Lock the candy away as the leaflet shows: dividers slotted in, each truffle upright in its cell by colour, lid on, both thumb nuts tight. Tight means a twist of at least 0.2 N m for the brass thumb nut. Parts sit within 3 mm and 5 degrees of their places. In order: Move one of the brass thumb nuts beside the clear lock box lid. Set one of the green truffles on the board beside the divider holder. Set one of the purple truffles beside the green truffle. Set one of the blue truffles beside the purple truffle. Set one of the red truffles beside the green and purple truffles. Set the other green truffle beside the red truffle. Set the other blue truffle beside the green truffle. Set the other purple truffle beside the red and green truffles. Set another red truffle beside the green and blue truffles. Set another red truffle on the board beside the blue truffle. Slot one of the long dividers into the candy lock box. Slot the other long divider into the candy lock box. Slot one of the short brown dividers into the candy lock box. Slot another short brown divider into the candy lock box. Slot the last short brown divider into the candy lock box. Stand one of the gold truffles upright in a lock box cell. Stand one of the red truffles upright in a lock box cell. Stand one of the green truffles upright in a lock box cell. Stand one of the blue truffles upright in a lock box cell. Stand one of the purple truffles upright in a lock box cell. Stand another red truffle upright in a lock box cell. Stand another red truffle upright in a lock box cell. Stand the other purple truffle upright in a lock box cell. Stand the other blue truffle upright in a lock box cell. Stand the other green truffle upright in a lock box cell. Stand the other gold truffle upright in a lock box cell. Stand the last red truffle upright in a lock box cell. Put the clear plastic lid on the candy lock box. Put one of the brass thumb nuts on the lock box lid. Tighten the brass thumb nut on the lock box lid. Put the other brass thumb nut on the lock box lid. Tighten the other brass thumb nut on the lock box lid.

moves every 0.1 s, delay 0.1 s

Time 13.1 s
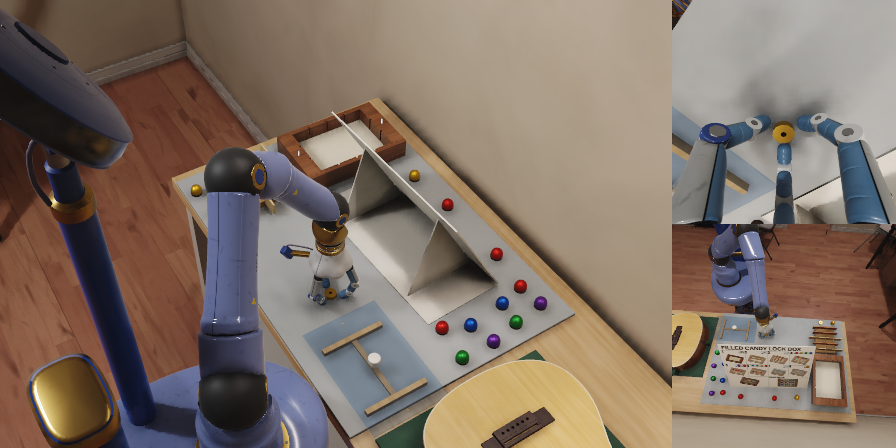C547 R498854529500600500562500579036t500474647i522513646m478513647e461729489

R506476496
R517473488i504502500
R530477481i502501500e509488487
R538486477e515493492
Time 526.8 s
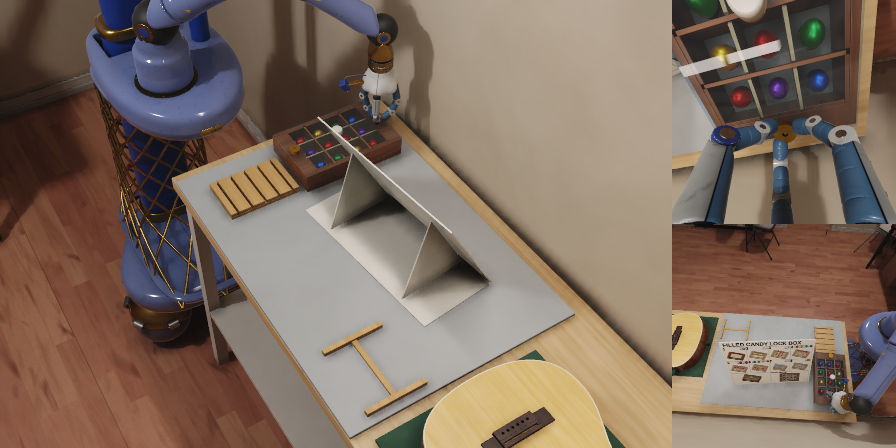C547 R528840658500600500524500597017t500484646i516510645m485504644e457735657

R499499501501517500500
R498499501500517500500
R498499502500518500500
R499499502500518500500m522490486
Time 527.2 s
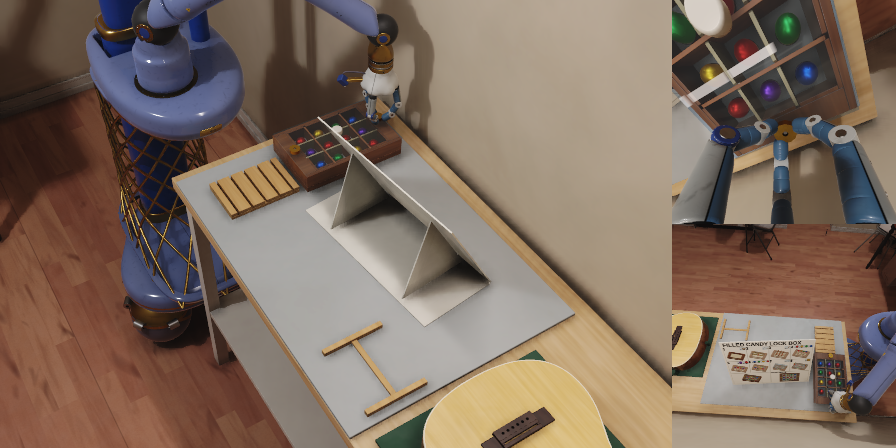C547 R528840658500600500548500588017t500484646i516509645m485504644e457735659

R499499501500518500500
R499499501500518500500
R499499501500517500500
R499499501500518500500
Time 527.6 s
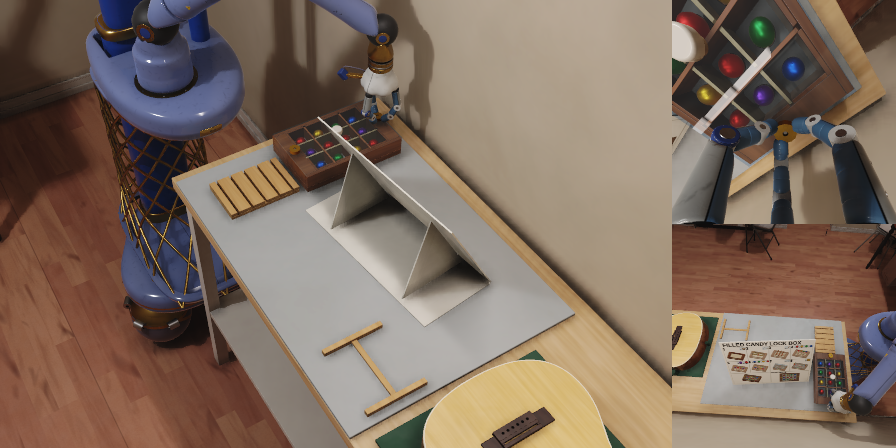C547 R527840658500600500568500573017t500484646i517509645m486504644e457735661

R499499502500518499500
R500499502500518499500
R500499502500518500500
R500499502500518500500t501521489m520490487
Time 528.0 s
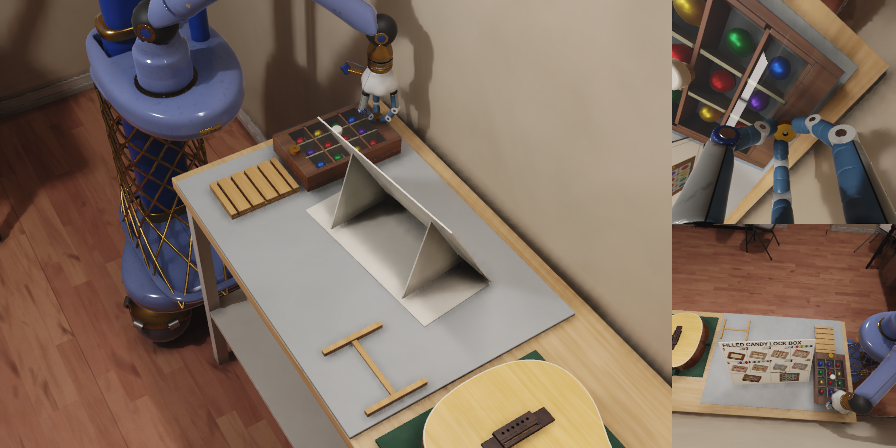C547 R527840658500600500584500553017t500484646i517509645m486504644e458734663

R500499502500518500500
R500499502501518500500e501498509
R500499502501517500500
R500499503500517499500t501521488i474484482m519488487
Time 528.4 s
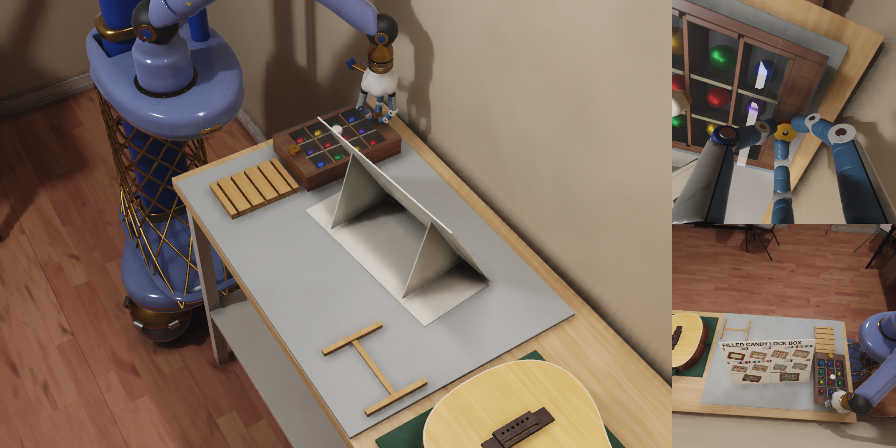C547 R527840658500600500596500527018t500484646i518507646m486504644e459734666

R500499503500518499500
R500499503500518500500
R500499502500518500500t501521488m518487487
R501499502500517499500t501521488i473485482m517487488
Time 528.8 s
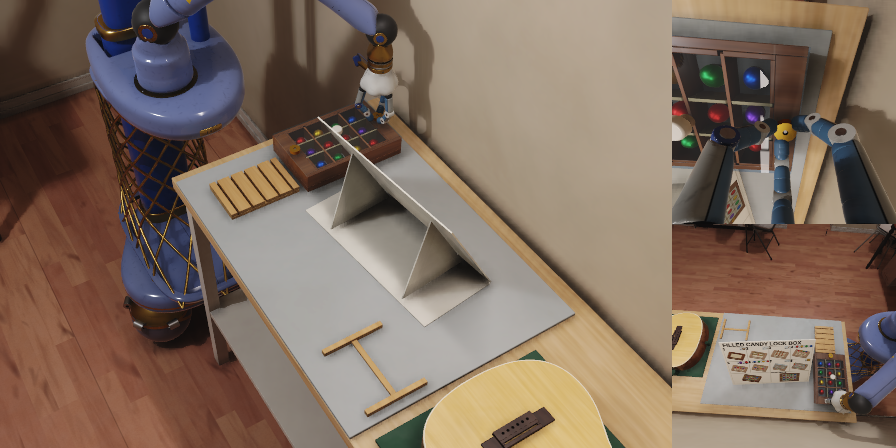C547 R527840658500600500600500503018t500483646i518507646m487505644e459734668

R501499502500512499500t501521488
R501499503500508500500t502522488i473486482
R501499503500507500500t502522488i472487482m516486488
R501499503500508499500t502522488
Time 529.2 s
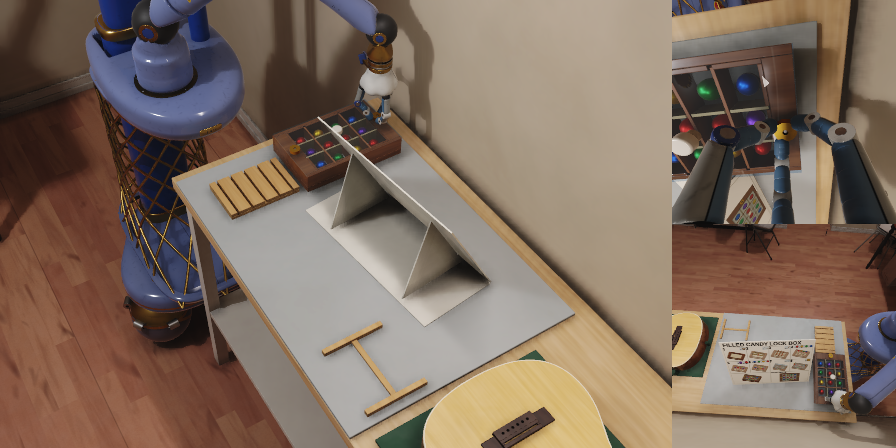C547 R527840658499600500599501488018t500483646i519507646m487504644e459734669

R501499502500508499500t502522488
R501499502500507500500t502522488
R501499502500507500500t502521488i472487482m516486488
R501499503501507499500t502522488
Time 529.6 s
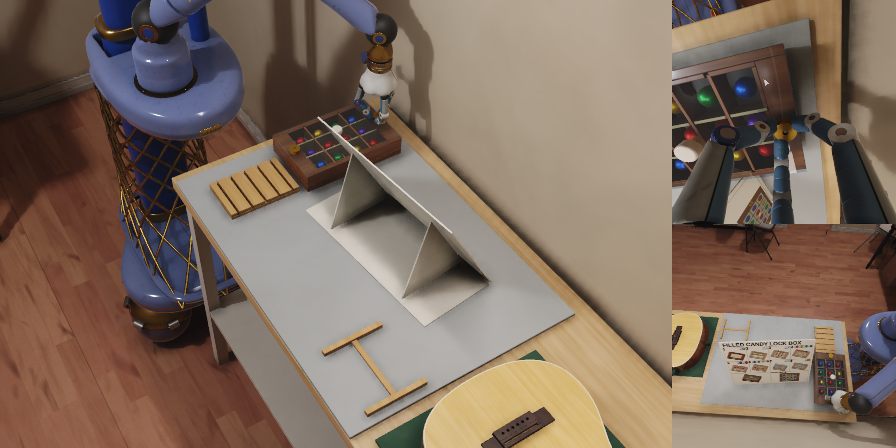C547 R527840658500600500598500480018t500484646i519507646m487504644e459733670

R501499502501507499500t502522488
R502499502500507500500t502522488i471487481m516486488
R502499502500508500500t502521488i472487482
R502499502500508499500t502522488m515486488
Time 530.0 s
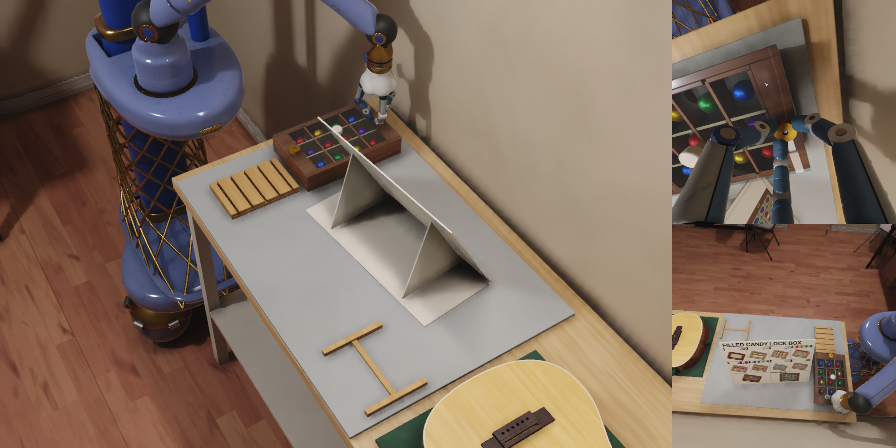C547 R527840658499600500596501473018t500483646i518507646m486503644e459734670

R500500500500499500500t502522488i471488482
Rt502522488
Rt503521488
Rt503521488m515487489
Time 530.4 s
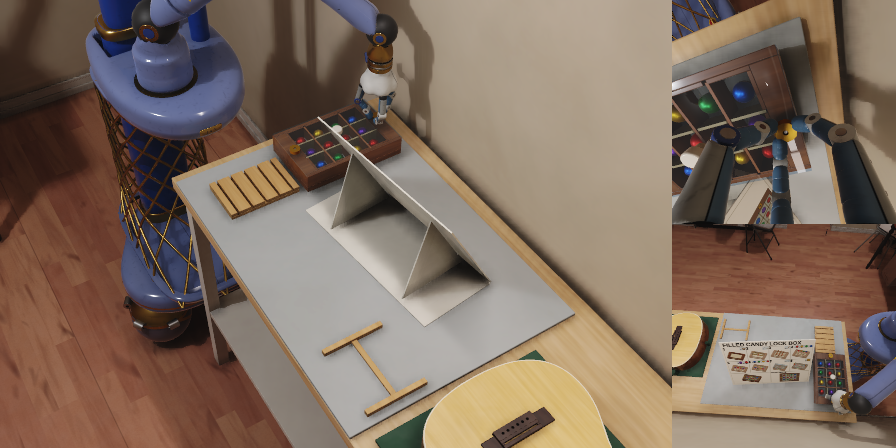C547 R527840658499600500596501472018t500484646i518508646m486502644e459734670

Rt503521488
Rt502516491i477491487m512490492
Rt501506498i492497497m504497498
Rt500499500i500500501m499500500
Rt500499500i501500500m499500500
Rt500498500i501501500m498500500
Rt500498499i501502499m498501499
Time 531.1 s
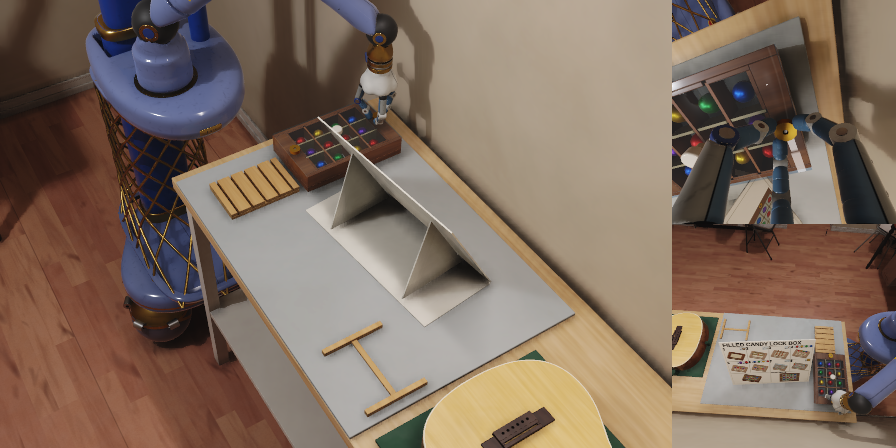C547 R527840658499600500596501472022t500481647i520508646m484503645e459733670

Rt500495500i503503500m495504500
Rt500493500i503504500m495506501
Rt500493500m496507502
Ri499502501
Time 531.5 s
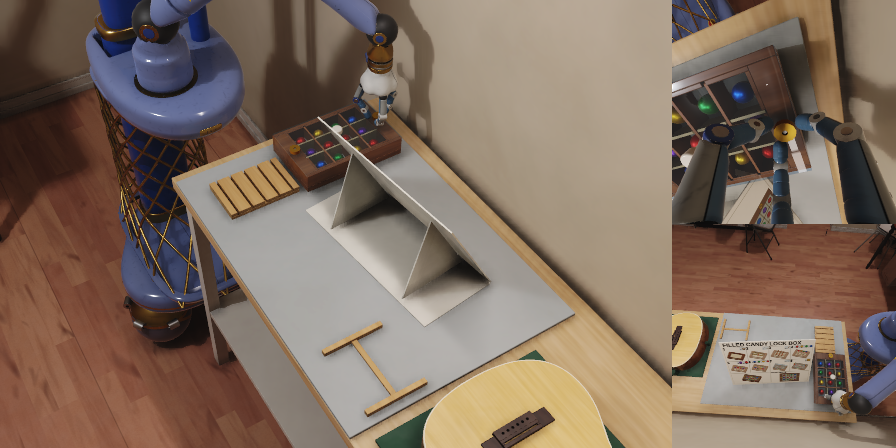C547 R527840658499600500596501471031t500476646i523511646m480507645e459734670

Rt500497500m499504501
Rt500500501
Rt500505499i493497497m506498498
Rt500512496i485492493m514493494
Rt500501500i501500500m499501501
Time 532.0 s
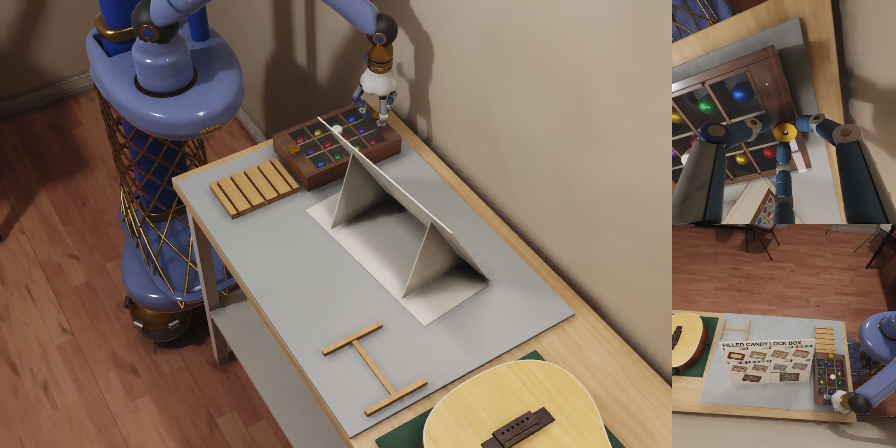C547 R527840658499600500596501471026t500477645i518511645m484509644e459734670

hold
Ri506503502m491505504
Rm495503501
Ri501501501m497502501
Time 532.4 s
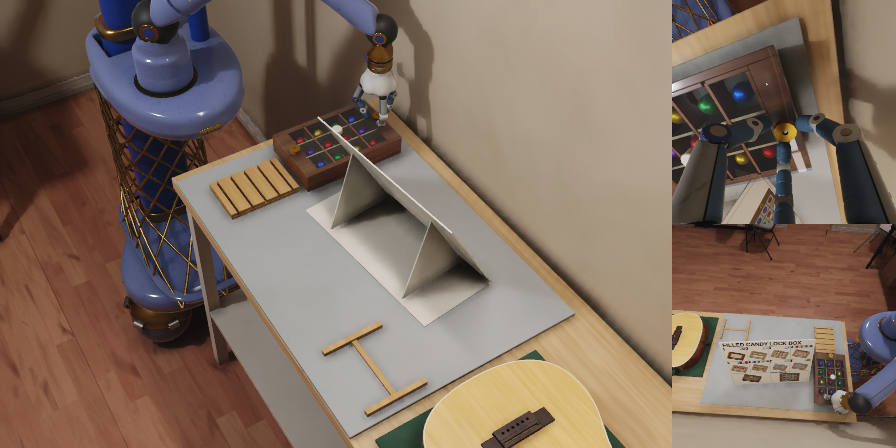C547 R527840658499600500596501471034t500475646i522513647m480512646e459734670

R498493501t500494500i504503500m492505500
R494481502t500489500i509505499m486508500
R484471505t500488500i510506499m488507500
R473466508m493504500
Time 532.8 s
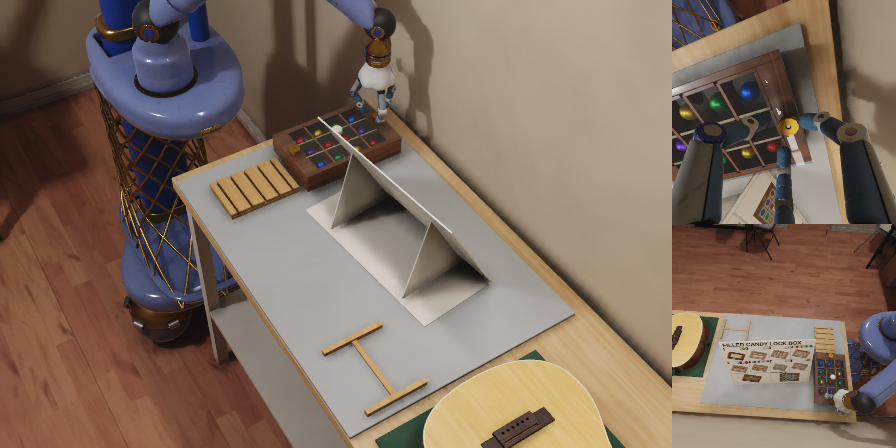C547 R525835659499600500596501471049t500468646i527516646m471517646e457731671

R465465510m498501500
R460468511
R458470512
R458470513
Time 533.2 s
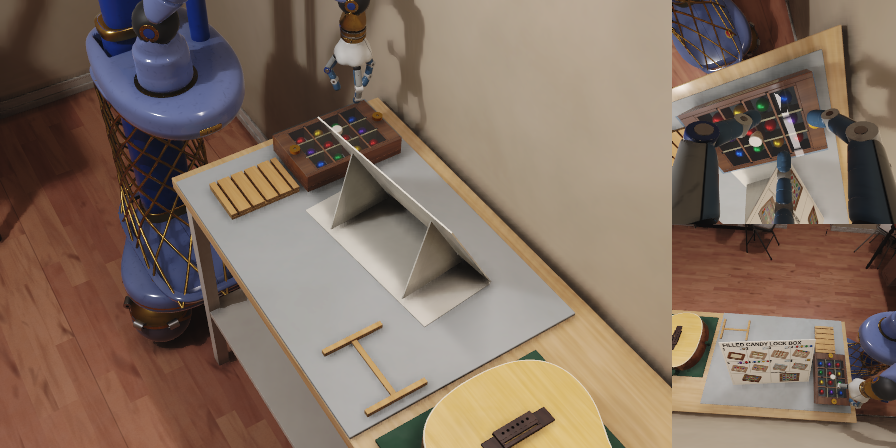C547 R507819663500600500596500471060t500462646i533519646m467519646e437714675

R460472512
R463474511
R469478509
R478485506
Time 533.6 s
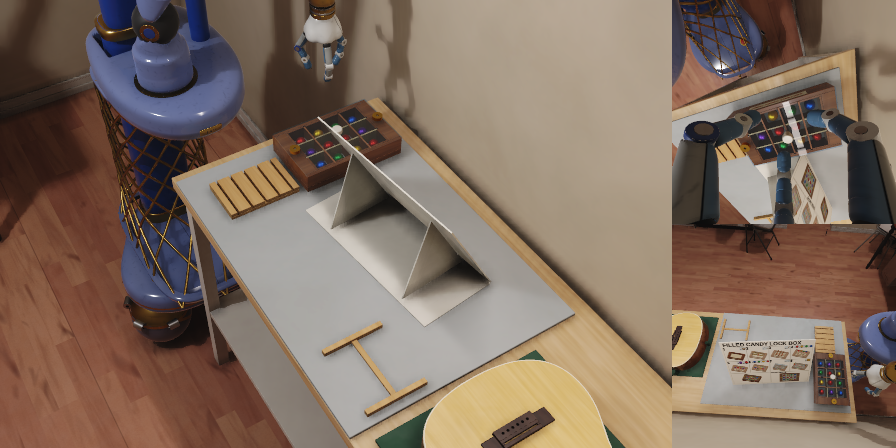C547 R492808668500600500596499471061t500462646i533519646m467519646e423707677

R488492503
R496497502
hold
hold
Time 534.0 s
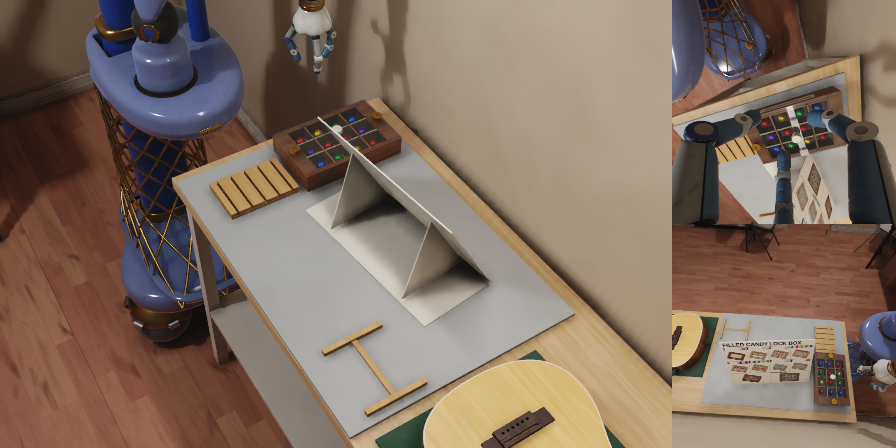C547 R488805669499600500596501471061t500462646i533519646m467519646e416704678

hold
hold
hold
hold
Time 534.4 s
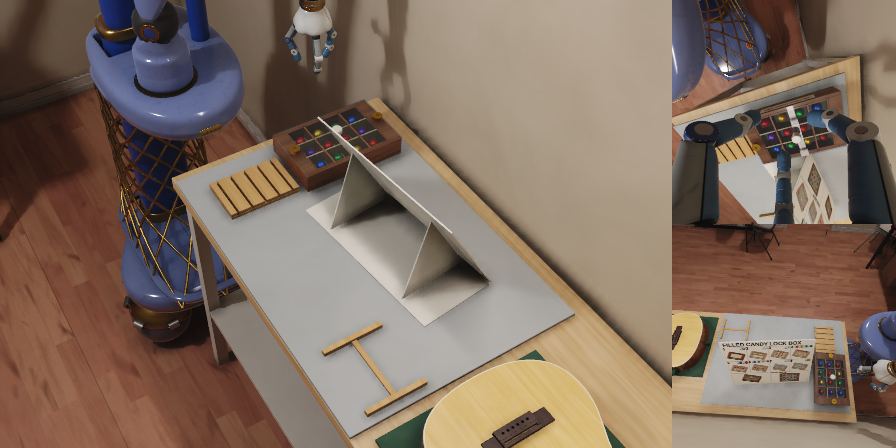C547 R488805669499600500596501471061t500462646i533519646m467519646e416704678

hold
hold
hold
hold
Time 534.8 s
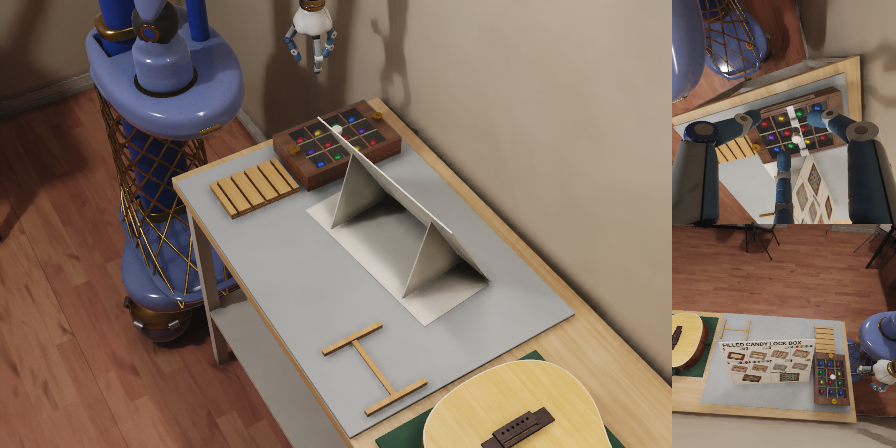C547 R488805669499600500596501471061t500462646i533519646m467519646e416704678

done
